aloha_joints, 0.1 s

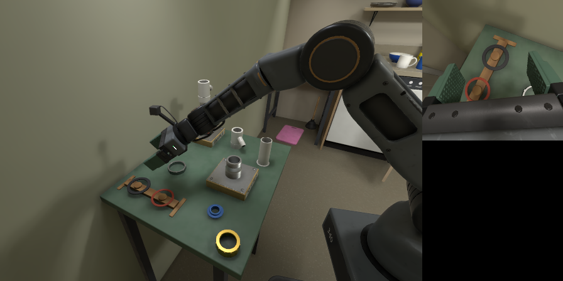R joints 22 42 89 90 31 66, 683 -147 141, 79 24 -57, 29 -96 0, 94. Torso joints 520. Camera 404 302 513, 18 -81 -55, -98 -21 -1
[0.385, 0.731, 1.562, 1.568, 0.545, 1.149, 1.00, 0.520]

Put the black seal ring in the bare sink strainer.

[0.333, 0.883, 1.358, 1.407, 0.529, 1.319, 1.00, 0.520]
